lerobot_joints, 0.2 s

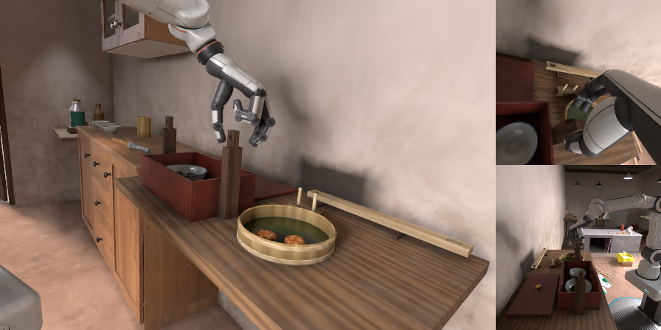R joints 15 1 98 -43 63 34, 598 -210 216, 1 3 -100, 57 -82 -2, 60, tips 21 26 177, 34 106 178, 9 109 178, -14 57 94, -30 55 85. Torso joints 369. Base. Camera -16 -585 307, 85 47 -22, 50 -86 8
{"j1.pos": 15.3, "j2.pos": 1.4, "j3.pos": 98.5, "j4.pos": -43.4, "j5.pos": 62.9, "j6.pos": 34.1, "grip.pos": 44, "thumb_x.pos": 21.3, "thumb_y.pos": 26.1, "thumb_z.pos": 176.8, "index_x.pos": 33.7, "index_y.pos": 106.4, "index_z.pos": 178.2, "middle_x.pos": 8.7, "middle_y.pos": 109.0, "middle_z.pos": 177.8, "ring_x.pos": -13.8, "ring_y.pos": 57.0, "ring_z.pos": 93.6, "little_x.pos": -30.3, "little_y.pos": 55.4, "little_z.pos": 84.6, "t1.pos": 368.5, "forward.pos": 0.0, "left.pos": 0.0, "turn_left.pos": 0.0}

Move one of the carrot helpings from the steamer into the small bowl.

{"j1.pos": 23.5, "j2.pos": 0.2, "j3.pos": 102.1, "j4.pos": -33.4, "j5.pos": 53.5, "j6.pos": 22.2, "grip.pos": 42, "thumb_x.pos": 21.3, "thumb_y.pos": 25.9, "thumb_z.pos": 176.8, "index_x.pos": 33.7, "index_y.pos": 104.5, "index_z.pos": 178.2, "middle_x.pos": 8.7, "middle_y.pos": 107.1, "middle_z.pos": 177.8, "ring_x.pos": -13.8, "ring_y.pos": 57.0, "ring_z.pos": 93.6, "little_x.pos": -30.3, "little_y.pos": 55.5, "little_z.pos": 84.9, "t1.pos": 368.5, "forward.pos": -0.1, "left.pos": -0.1, "turn_left.pos": 0.0}
